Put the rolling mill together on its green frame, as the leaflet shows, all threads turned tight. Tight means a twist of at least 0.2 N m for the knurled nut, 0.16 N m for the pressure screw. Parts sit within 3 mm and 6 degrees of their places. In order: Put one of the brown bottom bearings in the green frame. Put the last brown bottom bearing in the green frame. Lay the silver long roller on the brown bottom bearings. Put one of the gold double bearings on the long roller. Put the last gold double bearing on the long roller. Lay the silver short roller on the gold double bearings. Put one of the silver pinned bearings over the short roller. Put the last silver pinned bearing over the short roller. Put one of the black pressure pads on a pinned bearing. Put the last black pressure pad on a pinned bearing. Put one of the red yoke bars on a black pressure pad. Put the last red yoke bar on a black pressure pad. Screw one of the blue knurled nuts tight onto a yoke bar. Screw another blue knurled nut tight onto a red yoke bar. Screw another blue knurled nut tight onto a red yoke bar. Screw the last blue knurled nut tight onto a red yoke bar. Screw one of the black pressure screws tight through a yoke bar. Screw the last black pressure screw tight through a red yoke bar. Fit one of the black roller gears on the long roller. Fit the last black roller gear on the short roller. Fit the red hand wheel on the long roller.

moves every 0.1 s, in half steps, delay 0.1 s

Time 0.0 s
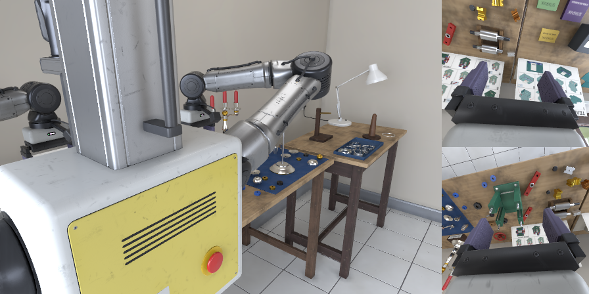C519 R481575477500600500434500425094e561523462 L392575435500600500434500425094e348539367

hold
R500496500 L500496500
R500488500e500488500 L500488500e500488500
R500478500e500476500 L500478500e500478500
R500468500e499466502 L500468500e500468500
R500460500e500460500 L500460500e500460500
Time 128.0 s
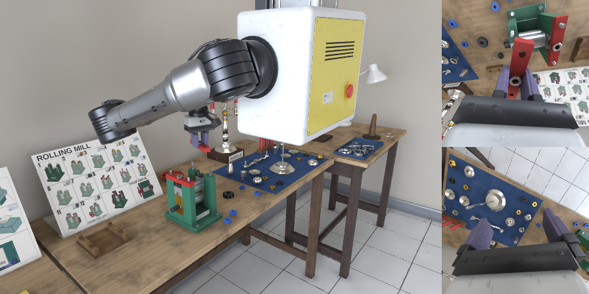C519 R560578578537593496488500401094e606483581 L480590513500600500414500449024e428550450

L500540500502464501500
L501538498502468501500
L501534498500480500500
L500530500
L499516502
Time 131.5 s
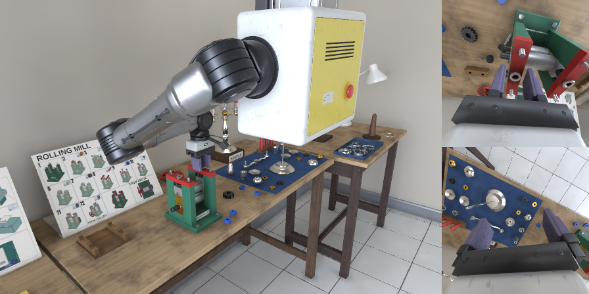C519 R561578578537593496488500401094e606483581 L480608512500600500434500425034e433562446

L546442458500490500504
L569464439500490500500
L580484430498490499506e510510507
L583506427498490499500e508500515
L578524430500490500503e512506514
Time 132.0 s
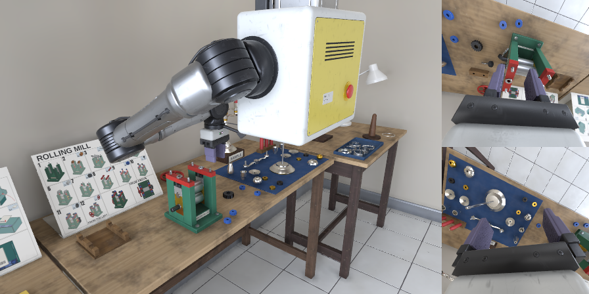C519 R560578578537593495488500401094e606483581 L496597499500600500441500419040e433561447

L570550435500492500500e525532501
L558572447499492498500e531552486
L535592469499490498500e527554473
L510604488500490500500e521546467
L487606509500490500500e514534469
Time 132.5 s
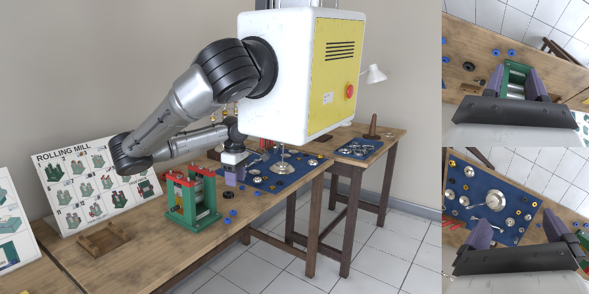C519 R560578578537593496488500401094e606483581 L510615485500600500448500414043e439570446

L472600523500490500500e510524474
L466588529500492500500e508518481
L466576529500494500500e507514490
L478554518e506510494
L492532506
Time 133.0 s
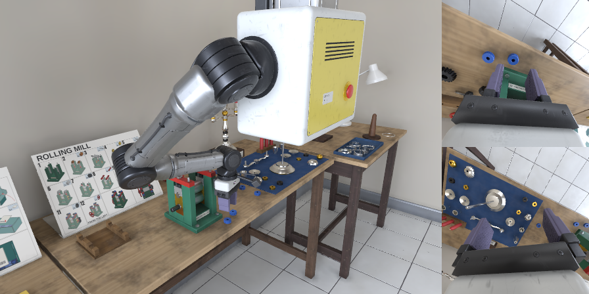C519 R560578578537593496488500401094e606483581 L503639491500600499455499411043e442577440

L499516502
L502506501
hold
L500500500
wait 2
L501524502500498500500
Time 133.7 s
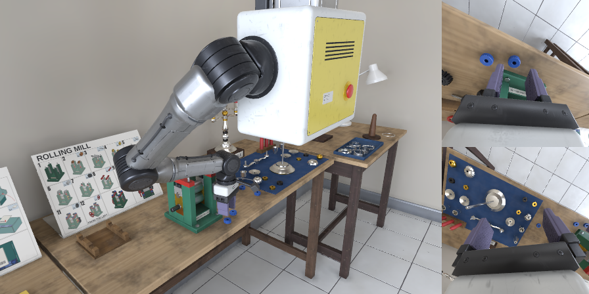C519 R560578578537593496488500401094e606483581 L503643492500600500455500411043e443578439

L503548503
L504554501
L502544501
L500524500
L500506500
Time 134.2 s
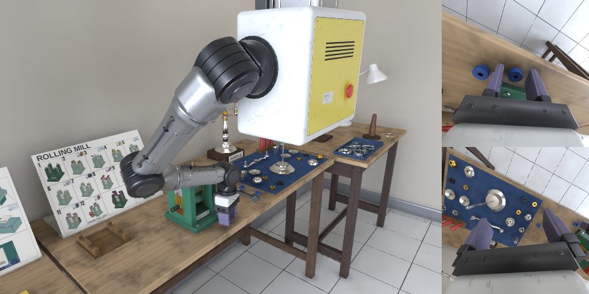C519 R560578578537593496488500401094e606483581 L503654492500600500455500410043e447582438

hold
L498500499500500500460
L498500499500500500460e494494505
L500500500500500500460
L501498502500500500461
hold
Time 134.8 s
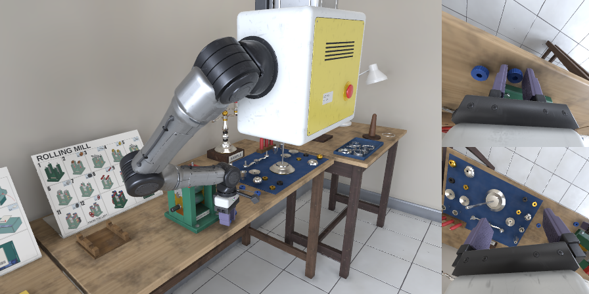C519 R560578578537593496488500401094e606483581 L503654492500600500455500410027e447582439

L500500500
hold
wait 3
L507480492500496500500
L517458484500492500500
L531438474500486500500
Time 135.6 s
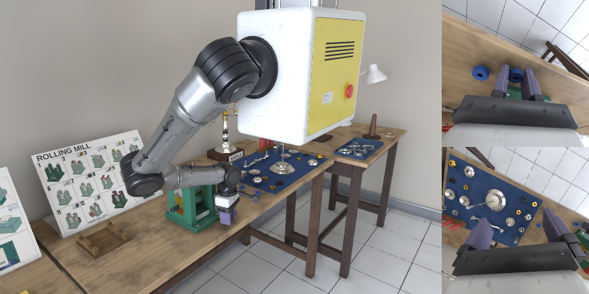C519 R560578578537593496488500401094e606483581 L504652492500600500457500410026e447582439

L540422466500478500500
L537410467500474500500e497498497
L526404477500474500500e496494505
L512400489500476500500e495492511
L503398497498476499500e495488517
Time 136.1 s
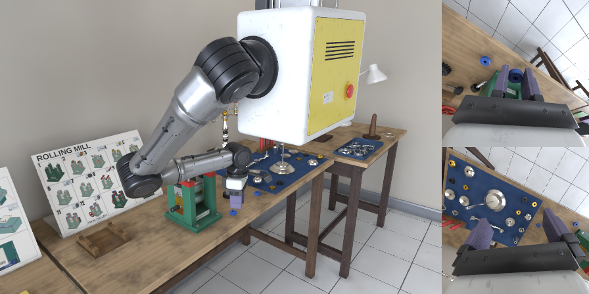C519 R560578578537593495488500401094e606483581 L512630484500600501475501403026e446581437

L493396508498474499500e493482523
L482398518500474500500e492478527
L469406528500474500500e478458537
L457414537499474502500e456424547
L446426548498474501500e450414541
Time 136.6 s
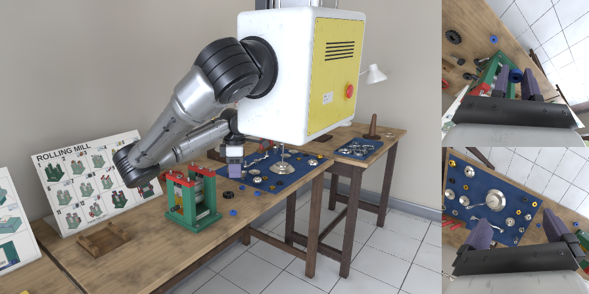C519 R560578578537593496488500401094e606483581 L510605486501600500496500400026e442575443

L436442558498476499500e461434519
L429470562500476500500e473462500
L431498563502474501500e481482492
L451536544500476500500e496506486
L477562520500482500500e506524481
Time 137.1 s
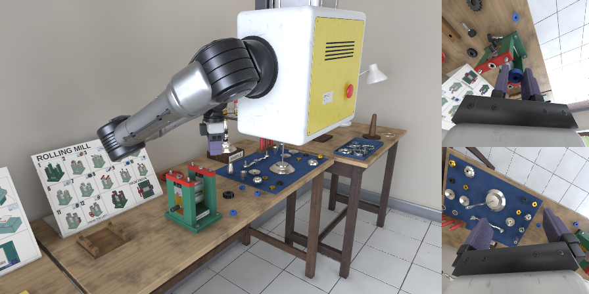C519 R560578578537593496488500401094e606483581 L492591502500600500523500403026e433560448

L494558505502490501500
L500538500
L500518500
L500508500500500500500
hold
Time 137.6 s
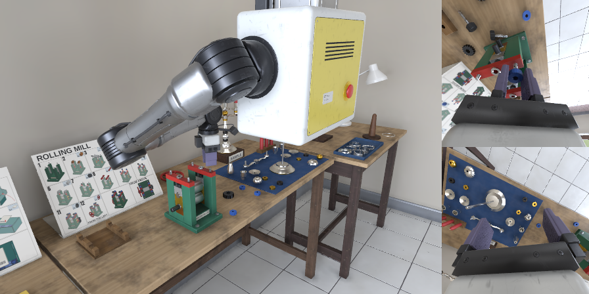C519 R560578578537593496488500401094e606483581 L488602505500600500531500405026e434565445

hold
hold
L502510501
L502518501
L501520498
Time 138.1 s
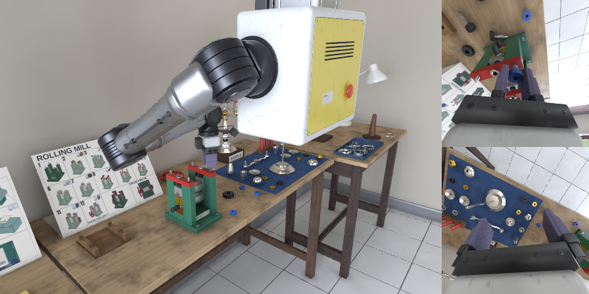C519 R560578578537593496488500401094e606483581 L489604505500600500531500405026e434565444

L498516499
L500510500
hold
L500502500
hold
L500502500500506500500
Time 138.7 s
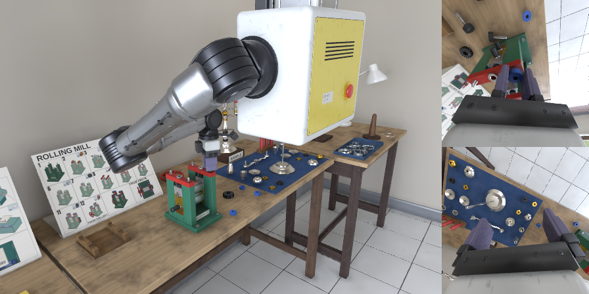C519 R560578578537593496488500401094e606483581 L489607505500600500531500405026e435567443

L500502500500544500500
L500502500500586500500e481464515
L500502500500604500500
L500502500500606500500
L500502500500606500500
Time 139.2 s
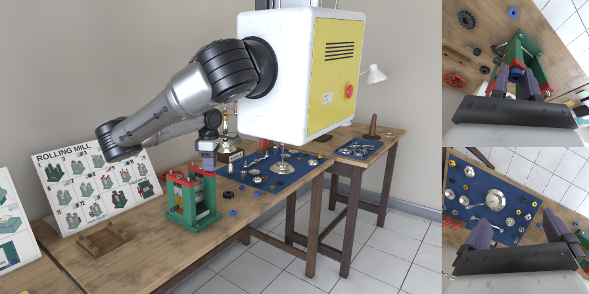C519 R560578578537593496488500401094e606483581 L489607505500600500470500405026e432561446

L500502500500606500500e487458517
L500502500500606500500
L500502500500606500500
L500502500500606500500e490462518
L500502500500606500500
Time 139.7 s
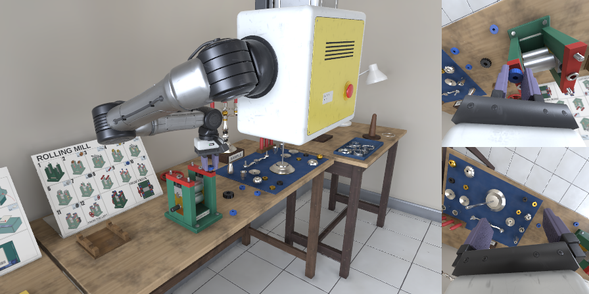C519 R560578578537593496488500401094e605483581 L489607505500600500403500474026e429551450

L500502500500606500500
L500502500500604500500
L500502500500606500500e497462518
L500502500500606500500
L500502500500606500500
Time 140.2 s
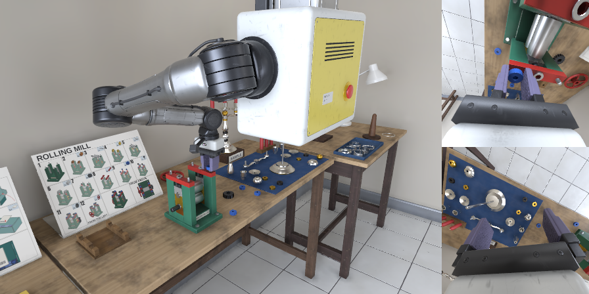C519 R560578578537593496488500401094e606483581 L489607505500600500426500568026e427541455

L500502500500606500500
L500502500500606500500e501462517
L500502500500606500500
L500502500500606500500
L500502500500604500500
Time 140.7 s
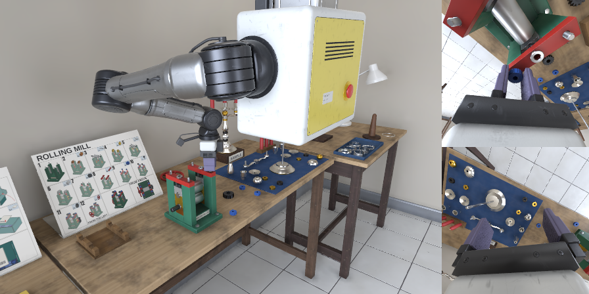C519 R560578578537593496488500401094e606483581 L489607505500600500508500600026e428531460

L500502500500606500500
L500502500500606500500
L500502500500606500500
L500502500500604500500e509468517
L500502500500606500500
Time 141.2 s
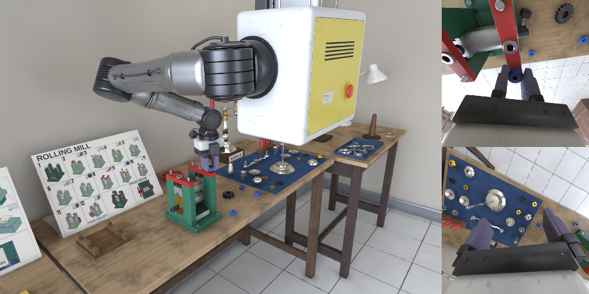C519 R560578578537593496488500401094e606483581 L489607505500600500592500538026e429524463

L500502500500606500500
L500502500500606500500
L500502500500598500500
L500502500500562500500
L500502500500522500500
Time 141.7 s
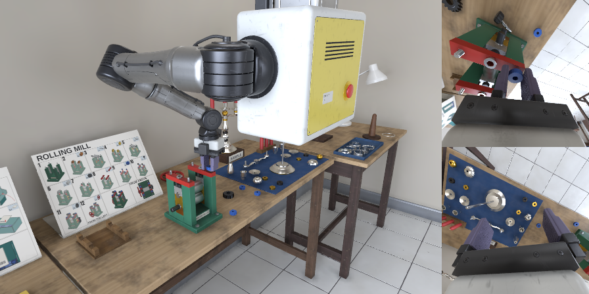C519 R560578578537593496488500401094e605483581 L489607505500600500586500448026e432516468

hold
hold
L500502500500500500510
L500502500500500500508
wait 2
L502500501500492500500
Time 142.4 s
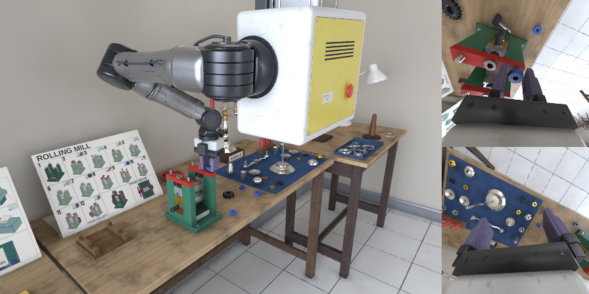C519 R560578578537593496488500401094e606483581 L488607505500600500583500444031e432515468

L502500501500454500500
L500500500500414500500e491516489
L500500500500398500500
L500500500500394500500
L500500500500394500500
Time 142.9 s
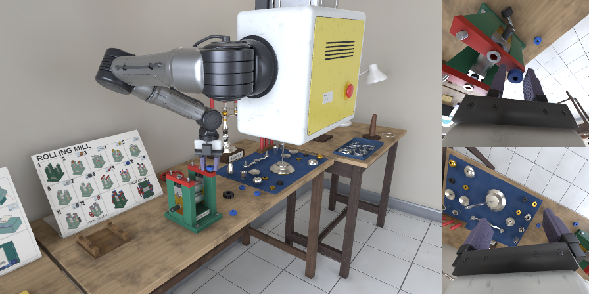C519 R560578578537593496488500401094e605482581 L489608505500600500600500494034e431519466

L500500500500394500500
L500500500500394500500e495526488
L500500500499394502500
L500500500499394502500
L500500500500392500500
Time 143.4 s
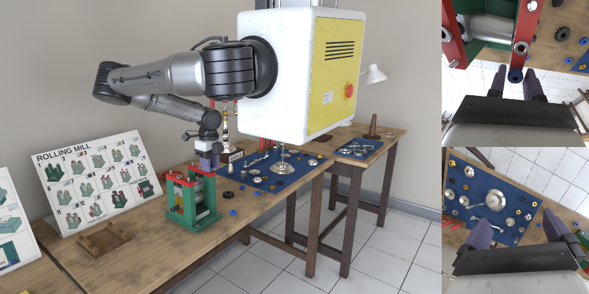C519 R560578578537593496488500401094e606483581 L489607505500600500566500575034e428527462

L500502500500394500500
L500502500500396500500e498528487
L500500500500394500500
L500500500500394500500
L500500500500394500500
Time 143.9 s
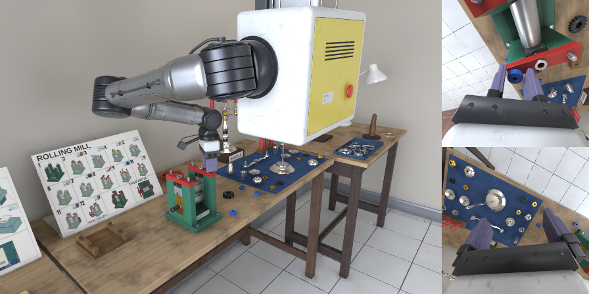C519 R560578578537593496488500401094e606483581 L489608505500600500462501593034e427535457

L500500500500394500500
L500500500499394502500e502530486
L500500500499394502500
L502500501500394500500
L501502498500396500500
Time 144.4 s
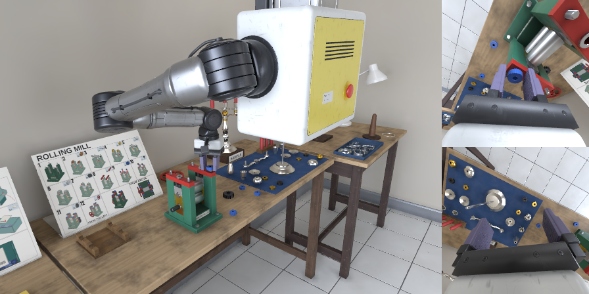C519 R560578578537593496488500401094e606482581 L488607505500600500401500517034e428545453

L501502498500394500500e507534485
L500500500500394500500
L499500502500394500500
L500500500500394500500
L500500500500394500500e513534485
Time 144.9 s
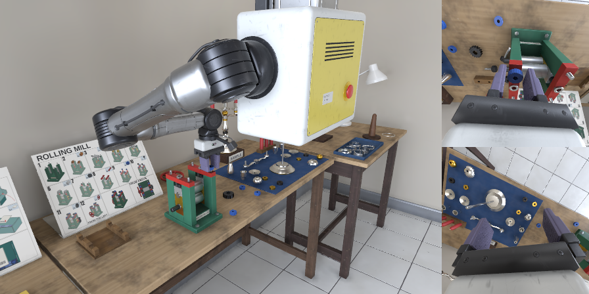C519 R560578578537593496488500401094e606483581 L489607505500600500433500426034e430555448

L500500500499402502500
L500500500499438502500
L502502501500478500500
hold
L500500500500500500466
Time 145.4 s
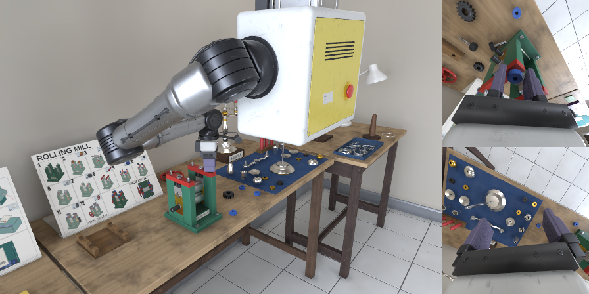C519 R560578578537593496488500401094e606483581 L489608505500600499494499400034e433562445

hold
hold
hold
hold
hold
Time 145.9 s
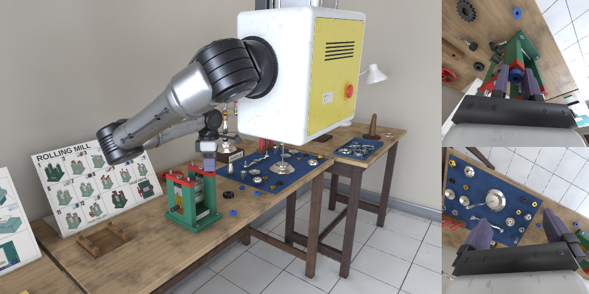C519 R560578578537593496488500401094e606483581 L489608505500600499494499400026e433562445

L500500500500508500500
L500500500500546500500
L500500500500584500500
L500500500500600500500e485460516
L500500500501604498500
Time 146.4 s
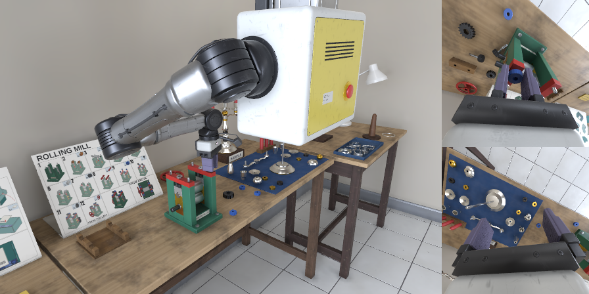C519 R560578578537593496488500401094e606483581 L489608505500600499462499407026e432559447

L500500500501604498500
L500500500500604500500e488460517
L500500500500606500500
L500500500501604498500
L500500500501604498500
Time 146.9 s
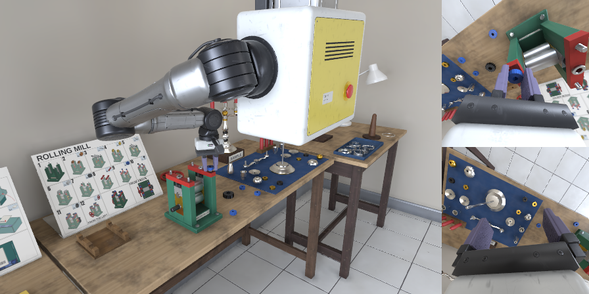C519 R560578578537593496488500401094e606483581 L489608505500600499400500491026e428548452

L500500500500604500500e495462517
L500500500500604500500
L500500500501604498500
L500500500501604498500e499464516
L500500500500604500500
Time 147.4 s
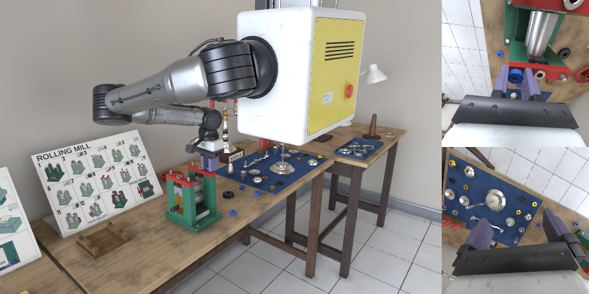C519 R560578578537593496488500401094e606483581 L489608505500600500437500578026e427539456

L500500500500604500500
L500500500500604500500
L500500500500604500500
L500500500500604500500e505464518
L500500500500604500500
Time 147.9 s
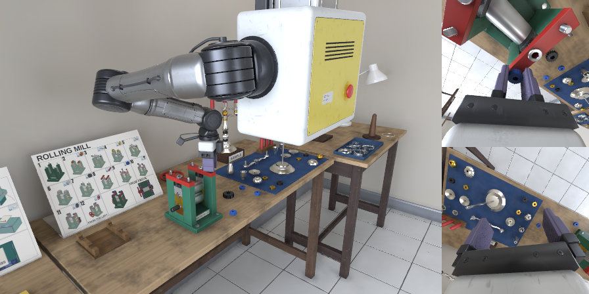C519 R560578578537593496488500401094e606483581 L489608505500600499530500595026e428531460

L500500500500604500500
L500500500500606500500
L500500500500606500500
L500500500500604500500
L500500500501604498500e510468516
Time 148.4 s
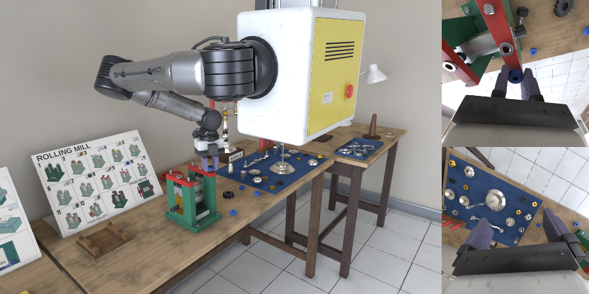C519 R560578578537593496488500401094e606483581 L489608505500600499596500526026e430522465

L500500500501604498500
L500500500500604500500
L500500500500604500500
L500500500500596500500
L500500500500560500500
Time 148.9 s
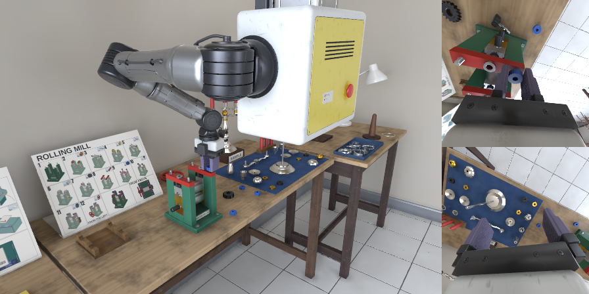C519 R560578578537593496488500401094e605482581 L489608505500600500576500435026e432515469

L500500500500522500500
hold
hold
L500500500500500500510
L500500500500500500508
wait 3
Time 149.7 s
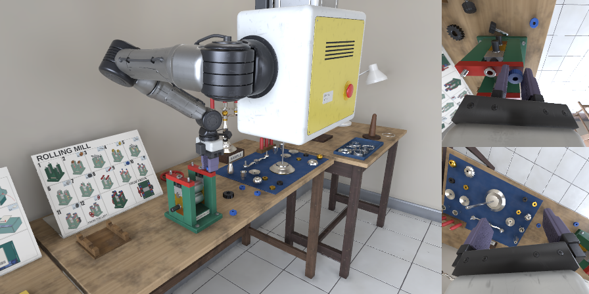C519 R560578578537593496488500401094e605482581 L489608505500600500563500422026e433513470

hold
L500500500500492500500
L500500500500454500500
L500500500500414500500
L500500500500394500500e488520486
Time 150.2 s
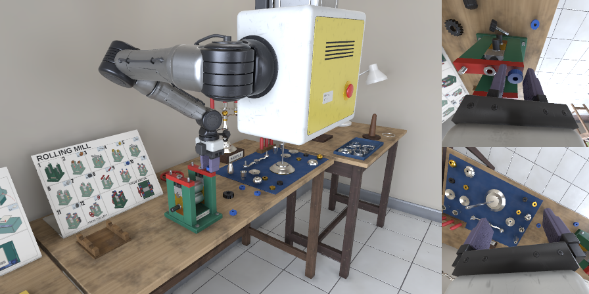C519 R560578578537593496488500401094e605482581 L489608505500600500568500427034e433514469

L500500500500392500500
L500500500500392500500
L501502498500392500500
L500500500499390502500
L500500500500390500500
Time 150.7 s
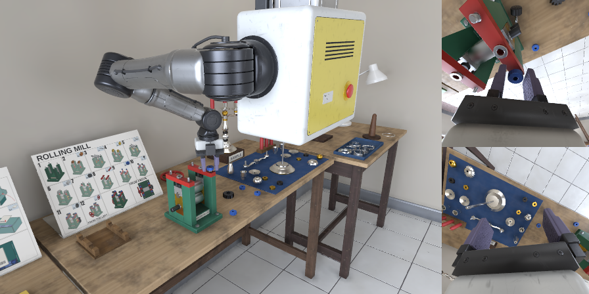C519 R560578578537593496488500401094e606483581 L489608505500600500597500526034e430522465

L500500500500392500500e494528486
L500500500500392500500
L500500500499392502500
L501502498499392502500e496528486
L502500501500392500500
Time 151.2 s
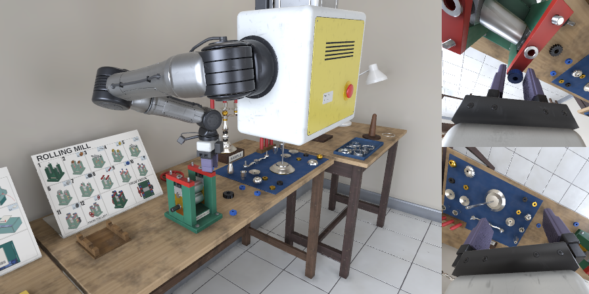C519 R560578578537593496488500401094e606483581 L489608505500600499527501596034e428530460

L500500500500392500500
L498500499500392500500
L500500500500392500500e500532485
L502502501500392500500
L500502500500390500500
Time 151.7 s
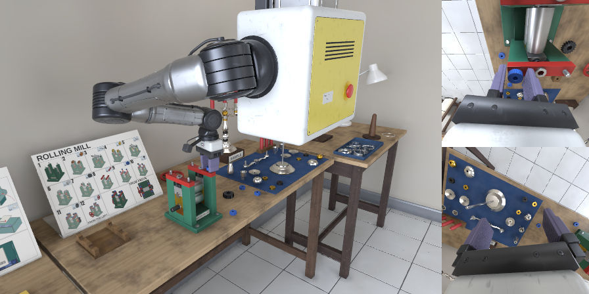C519 R560578578537593496488500401094e606483581 L489608505500600500432501573034e427539456

L500500500499392502500
L500500500499392502500e504532487
L500500500500392500500
L500500500500392500500
L500500500500392500500
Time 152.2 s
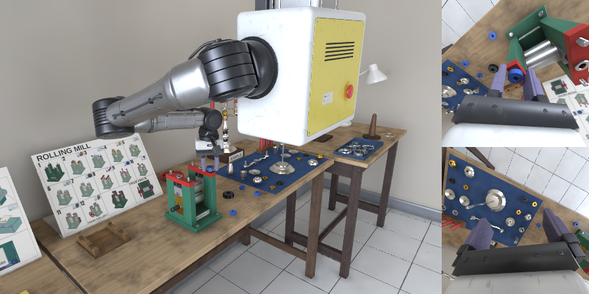C519 R560578578537593496488500401094e606483580 L489608505500600500401500489034e428549451

L500500500500392500500e509534484
L500500500500392500500
L500500500499392502500
L502502499499392502500
L502502501502400501500e517534486
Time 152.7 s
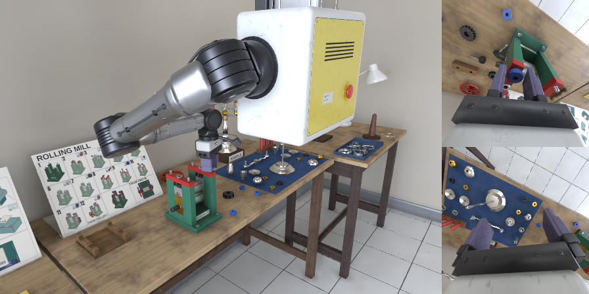C519 R560578578537593496488500401094e606483580 L488608505500600499458500409034e431560447

L500500500502438501500
L498500499500478500500
hold
L500500500500500500466
hold
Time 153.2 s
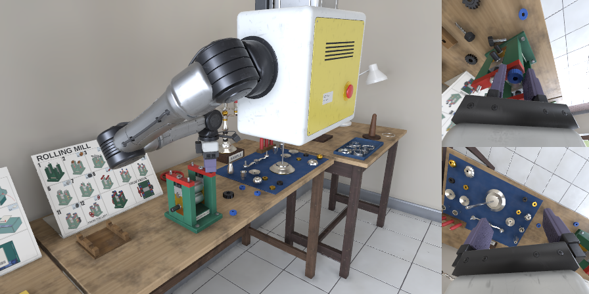C519 R560578578537593496488500401094e606483581 L489608505500600500516500401034e434565444

hold
hold
hold
hold
L500500500500508500500
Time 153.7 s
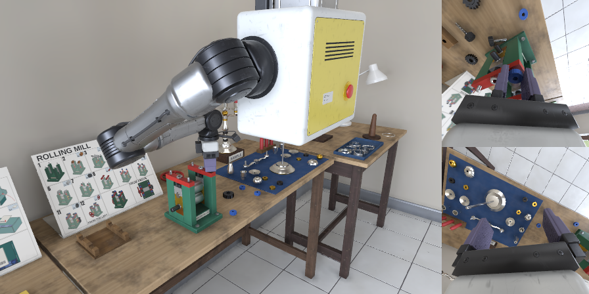C519 R560578578537593496488500401094e606483581 L489608505500600500516500401026e434564444

L500500500500546500500
L500500500500588500500
L500500500500606500500
L500500500500608500500e483456520
L500500500500608500500
